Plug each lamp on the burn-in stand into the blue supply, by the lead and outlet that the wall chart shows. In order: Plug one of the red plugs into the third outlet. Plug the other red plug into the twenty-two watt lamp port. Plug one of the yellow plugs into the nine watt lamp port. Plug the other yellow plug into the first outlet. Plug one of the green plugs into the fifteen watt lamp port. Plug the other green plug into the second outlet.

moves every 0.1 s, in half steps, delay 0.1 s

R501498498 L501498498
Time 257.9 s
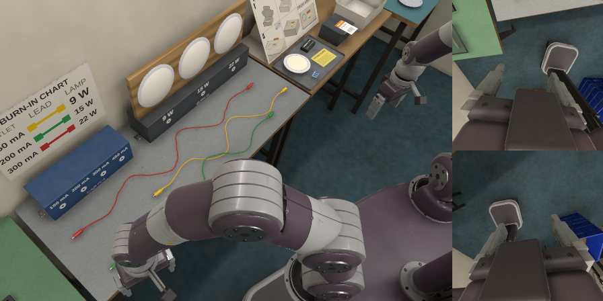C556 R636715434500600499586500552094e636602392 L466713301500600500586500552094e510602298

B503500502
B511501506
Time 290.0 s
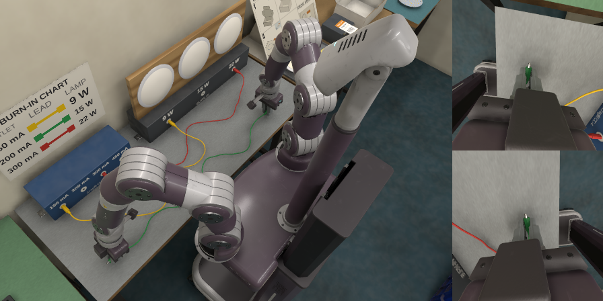C556 R556774476512598513578499437012e557653442 L429774330488598487427500568011e466654336

R423478510499438502500e482488497 L468478563501562498500e487484525
R423490510499436502500e467492508 L470488565503564500500e487492515
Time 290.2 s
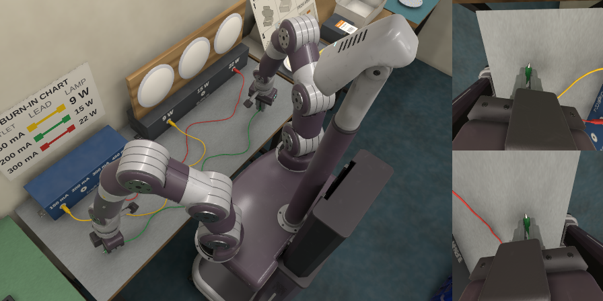C556 R550770477510598515587498451012e554650441 L426770335486598489439500579011e467652338

R426496510500436503500 L470494560503564500500
R430500508500436503500 L470498560502564501500
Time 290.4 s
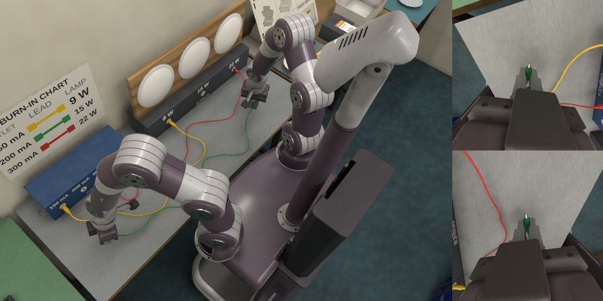C556 R540769479506598516597498478012e551650441 L422768344484599494464500593011e465651341

R431500506500436503500 L473498560502562501500
R431498506499436502500 L474498558502562501500
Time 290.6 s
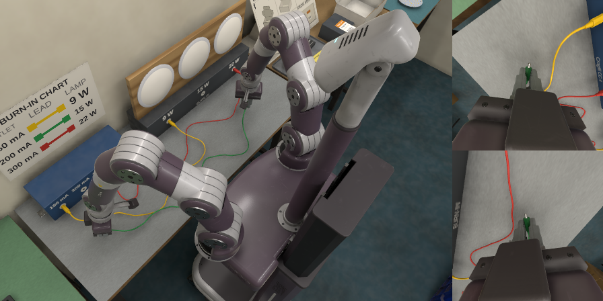C556 R532769480501598517600499500012e548650443 L419768350483599497486500599011e464651343

R431498506500436500500 L474498558502564501500
R430500508502436501500 L473500560502564501500
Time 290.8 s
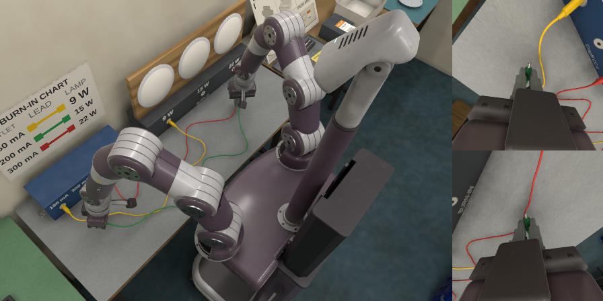C556 R525769481498599516597499522012e545650444 L417768356483599501508500600011e462652345

R427500508500436503500 L471500563501564498500
R424498509500436503500 L470498565501562498500
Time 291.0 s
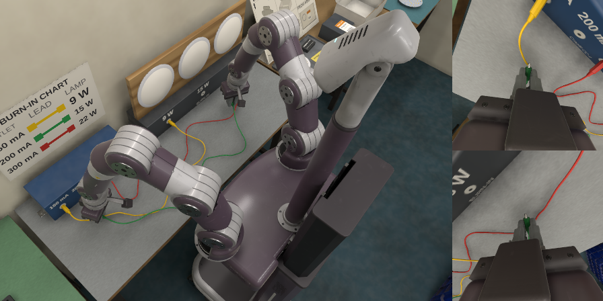C556 R518769482494599516590499544012e542651445 L414768362484599505530500595011e461653348

R422498512500440503500 L467498565502558501500
R425500517500450503500 L465500561502550501500
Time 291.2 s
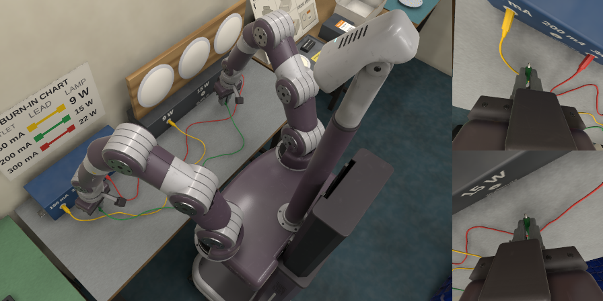C556 R510769483490599514578499563012e539652446 L410768369486599508550500587011e459655350

R437500521499470502500 L466500549502532501500
R456500522 L471500536
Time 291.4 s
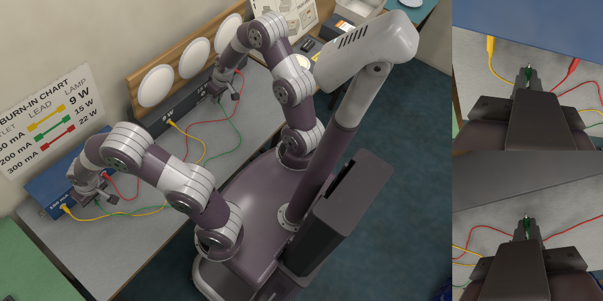C556 R503769485488599512567499574012e535654447 L407769375487599510563500577011e456657353

R478500513 L483500520
R493500502502498501500
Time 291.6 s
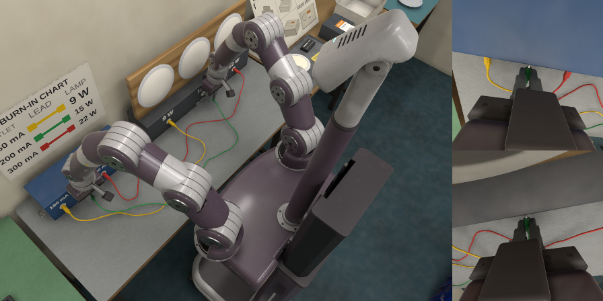C556 R499770487488599511565500576012e533657448 L404769378487599511565500576011e455659354

R500498500
hold
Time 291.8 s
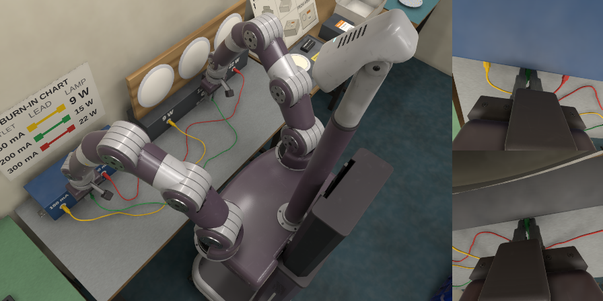C556 R498770487487599511565500576012e533657448 L403769378487599511565500576011e454660355

hold
R502496501 L499498502
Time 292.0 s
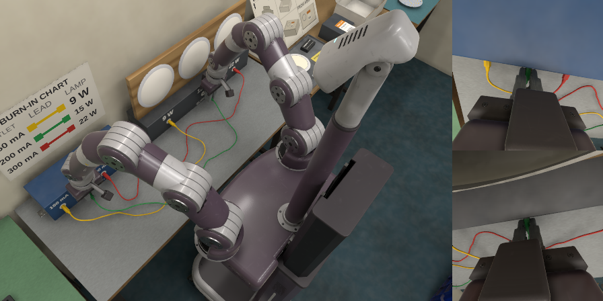C556 R498770487487599511565500576012e533657448 L403769378487599511565500576011e454660355

R500496503 L498496503
R496496505 L496496505
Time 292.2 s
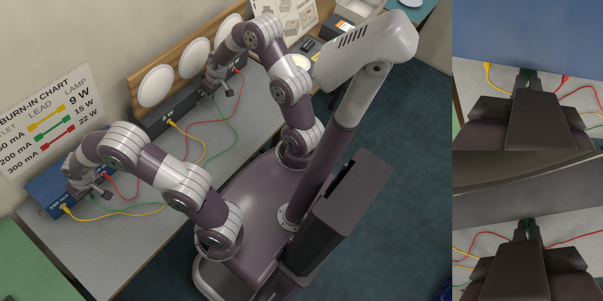C556 R498769488487599511565500576012e533657448 L403769379487599511565500576011e454660355

R494498505 L495498506
R494498505 L494498505
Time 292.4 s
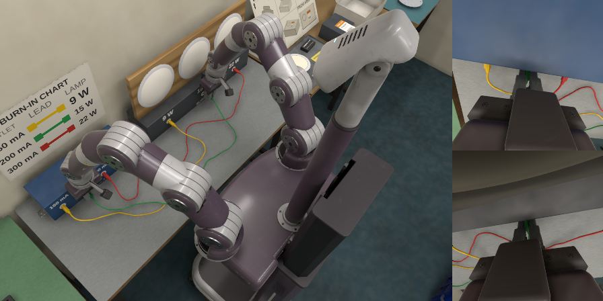C556 R497769488487599511565500576012e533657449 L403769379487599511565500576011e454660355

R492498507 L494498505
R491496508 L491498508
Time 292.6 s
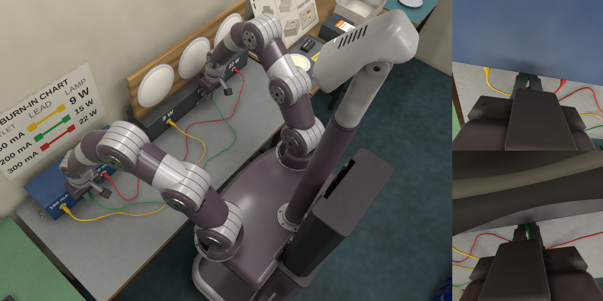C556 R497770488488599511565500576012e532658449 L402769380488599511565500576011e454661356

R489496512 L488498509
R488496513 L487498510
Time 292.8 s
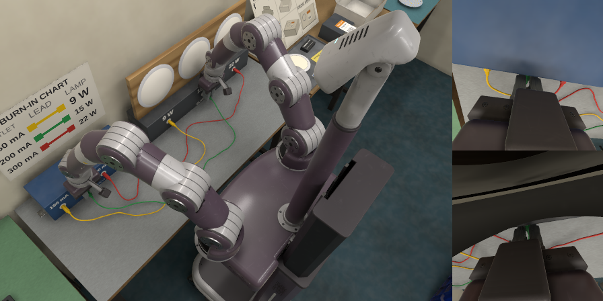C556 R496770489488599510565500576012e532658449 L402769380488599510565500576011e453661356

R487496515 L485498514
R484496515 L482498514
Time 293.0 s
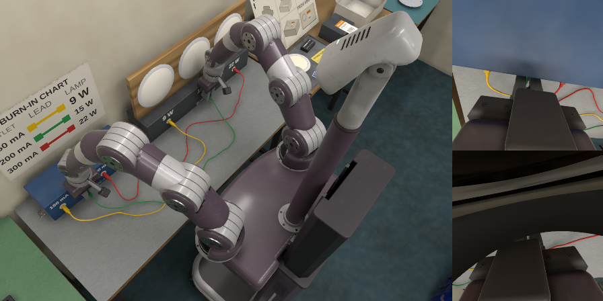C556 R496770489489599510565500576012e531659450 L401769380488599510565500576011e453662356

R481496519 L480498517
R481496519 L482498514
